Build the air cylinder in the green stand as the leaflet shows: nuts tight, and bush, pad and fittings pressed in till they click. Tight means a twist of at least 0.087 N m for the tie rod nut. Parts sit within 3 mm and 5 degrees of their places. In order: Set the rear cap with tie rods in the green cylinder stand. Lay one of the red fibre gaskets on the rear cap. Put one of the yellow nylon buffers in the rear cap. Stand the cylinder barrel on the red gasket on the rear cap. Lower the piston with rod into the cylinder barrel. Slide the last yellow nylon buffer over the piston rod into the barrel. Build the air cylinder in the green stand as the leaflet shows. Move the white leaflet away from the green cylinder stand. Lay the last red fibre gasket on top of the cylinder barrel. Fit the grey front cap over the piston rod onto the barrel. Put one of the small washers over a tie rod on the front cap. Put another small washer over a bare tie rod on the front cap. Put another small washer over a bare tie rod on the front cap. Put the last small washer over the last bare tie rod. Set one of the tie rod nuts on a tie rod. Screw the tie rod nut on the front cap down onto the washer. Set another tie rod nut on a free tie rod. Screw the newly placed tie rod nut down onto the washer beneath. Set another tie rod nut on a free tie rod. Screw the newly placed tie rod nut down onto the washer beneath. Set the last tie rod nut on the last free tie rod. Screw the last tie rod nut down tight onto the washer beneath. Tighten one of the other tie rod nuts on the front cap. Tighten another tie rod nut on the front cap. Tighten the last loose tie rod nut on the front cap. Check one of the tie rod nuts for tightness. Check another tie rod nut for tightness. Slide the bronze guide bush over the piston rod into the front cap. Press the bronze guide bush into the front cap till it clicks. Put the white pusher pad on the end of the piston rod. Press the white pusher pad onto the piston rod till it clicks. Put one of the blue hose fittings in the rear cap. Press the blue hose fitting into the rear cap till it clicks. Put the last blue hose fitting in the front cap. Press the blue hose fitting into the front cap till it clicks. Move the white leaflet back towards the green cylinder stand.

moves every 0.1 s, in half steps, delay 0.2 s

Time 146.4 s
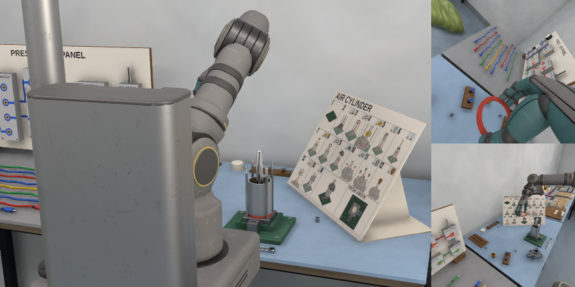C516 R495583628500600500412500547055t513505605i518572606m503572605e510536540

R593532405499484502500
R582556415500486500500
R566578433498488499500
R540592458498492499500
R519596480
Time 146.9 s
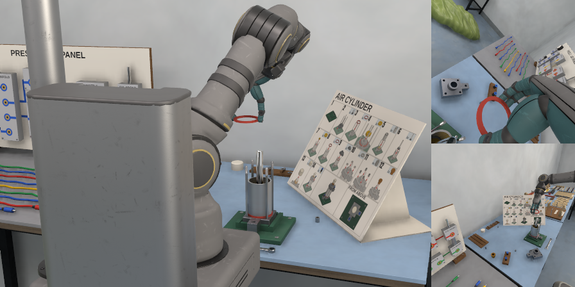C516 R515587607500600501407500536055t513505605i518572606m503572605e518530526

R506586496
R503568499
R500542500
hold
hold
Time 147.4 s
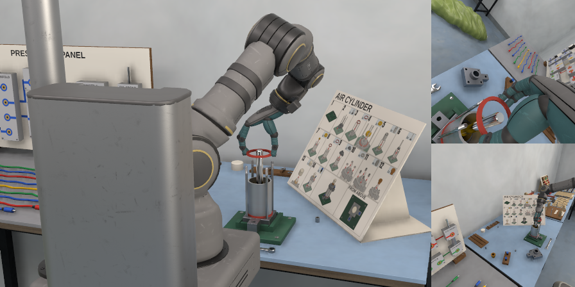C516 R520606602500600500406500533055t513505605i518572606m503572605e523535526

hold
hold
R501500503
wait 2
R501502503
hold
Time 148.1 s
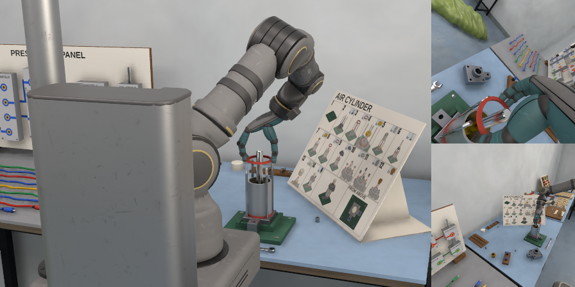C516 R520609602500600500406500533055t513505605i518572606m503572605e524535526

R499504502i498494500m501496500
R500504500
hold
R503508499
R502514501
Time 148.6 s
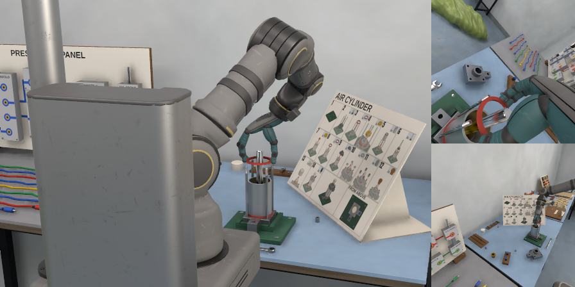C516 R520609602500600500406500533055t513505605i517572606m504572606e524536527

R500526500
R500536500
R500544500
R500544500
R500530500
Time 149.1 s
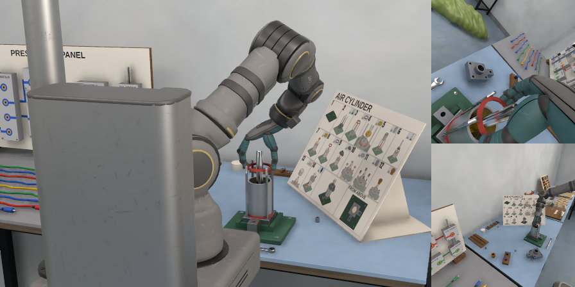C516 R520613602500600500406500533055t513505605i516572606m504573606e525537527

R501514498
hold
hold
hold
Rt500507500i501495500m500497499
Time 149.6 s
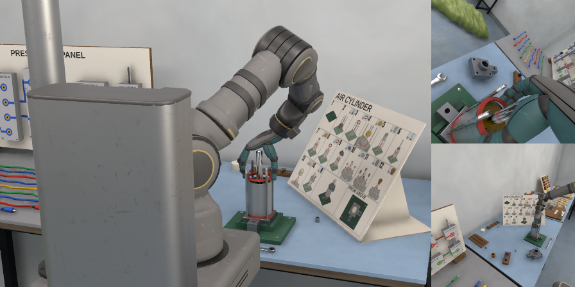C516 R520619602500600500406500533055t513505605i516572606m504572606e526540528

Rt500502500i500498500m500499500
Rt500499500i500501500m500501500
Rt500499500i499502500m500502500
Rt500498500i499502500m500502500
Rt500498500i500503500m500503500
Rt500495500i500506500m500507500
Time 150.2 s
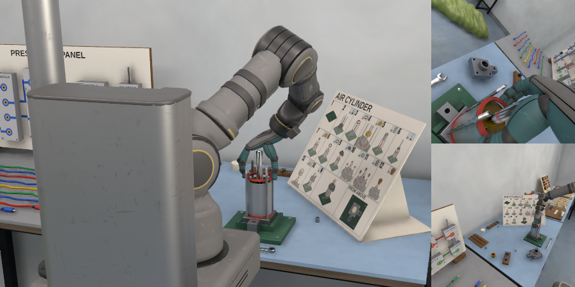C516 R520619602500600500406500533058t513503605i516573606m504574606e526540528

Ri501506500
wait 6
R499500502
hold
hold
hold
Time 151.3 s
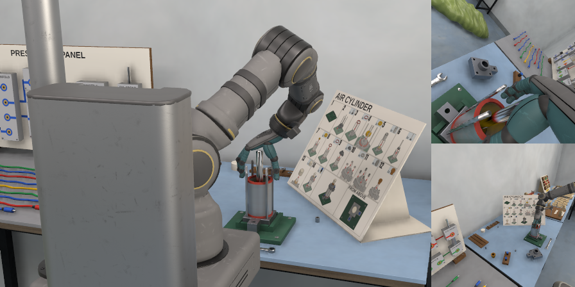C516 R520619602500600500406500533070t512498604i517580606m504581606e526540528

R501484498t500497500i501504500m500503500
R501464498t500496500i501505500m500504500
R501434498
R502414501
R500410500
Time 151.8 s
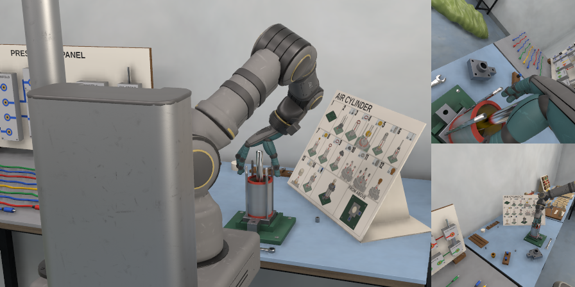C516 R520616602500600500406500533077t512494604i518585606m504584606e526539528

R498420499500498500500
R486436498499490502500
R466448498499478502500
R432462497500460500500
R402472495500444500500
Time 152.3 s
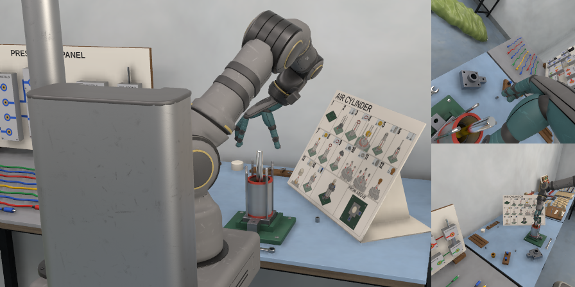C516 R519599602500600500405500530079t512494604i518585606m504585606e522533525

R382486491500434500500
R378498491499428502500
R376514490499428502500
R377530493500428500500
R384560492500434500500
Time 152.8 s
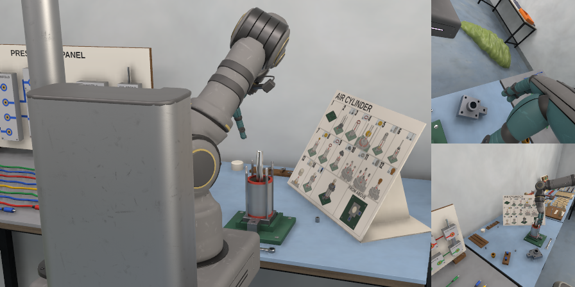C516 R500595601500600500400500493079t512494604i518585606m504585606e517532530

R400586494500442500500
R434608496499460502500
R468618499
R492620499
R501616498
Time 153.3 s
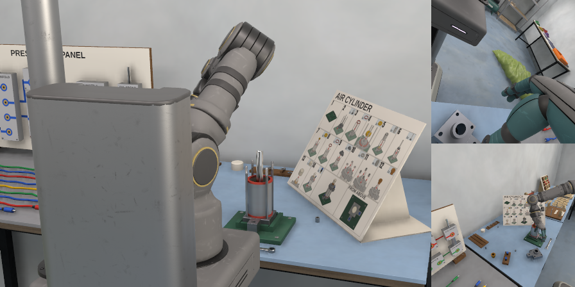C516 R476608599500600500415500448079t512494604i518585606m504585606e511539542

R501596498
R501574498
R503542499
hold
R502504501
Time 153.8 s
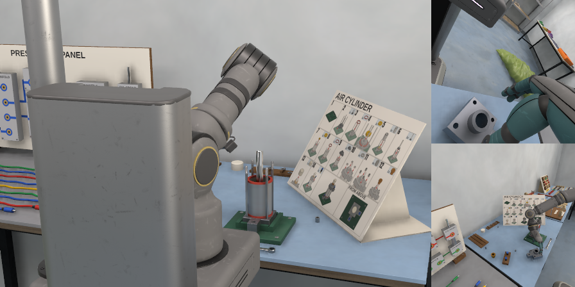C516 R475633599499600499416499446079t512494604i518585606m504585606e513549549

hold
hold
R498522499
R498544499501500498500
R498560499
R500558500
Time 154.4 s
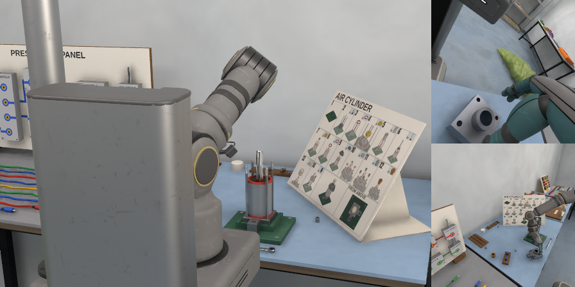C516 R475636599500600500416500446079t512494604i518585606m504585606e513551549

R501548498
R501538498
R501522498
hold
hold
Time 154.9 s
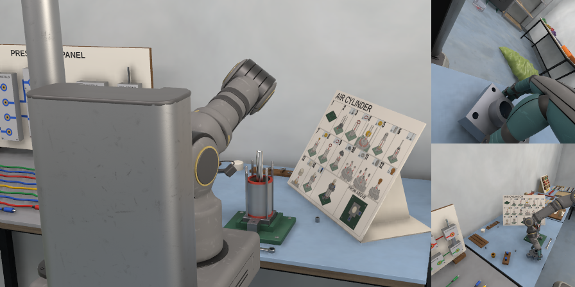C516 R475647599500600500416500446079t512494604i518585606m504585606e513557552

hold
Rt500503500m500498500
Rt500505500i500498500m500496500
hold
Rt500504500i500498500m500496500
Rt500504500i500497500m500496500
Rt500505500i500496500m500496500
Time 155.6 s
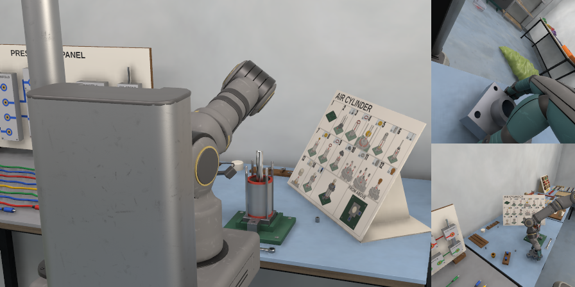C516 R475648599500600500416500446071t513499605i518583606m504581606e513558552

Rm500496500
Rt500499500i500497500m500495500
Ri500497500m500500499
hold
R502500501i500497500
Rt500506500i500499500m500498500
Rt501518500i500491500m500493500
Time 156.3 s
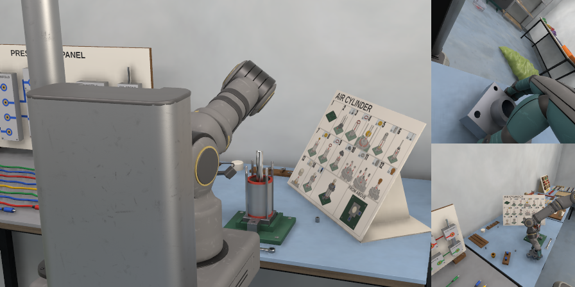C516 R475648599500600500416500446065t513500605i518577606m504578605e513558552

Rt501529498i499484500m500490500
Rt501531497i499480499m500489499
Rt501532496i499479499m500487499
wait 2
R500484500
R500466500
R500440500
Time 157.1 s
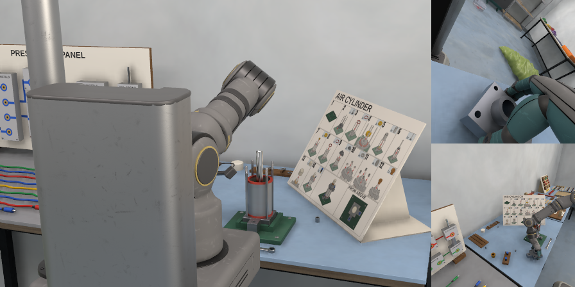C516 R475648599500600500416500446060t512503605i518575606m504576605e513558553

R501418498
R501392498
R501372498
R503360499
R503358499500502500500
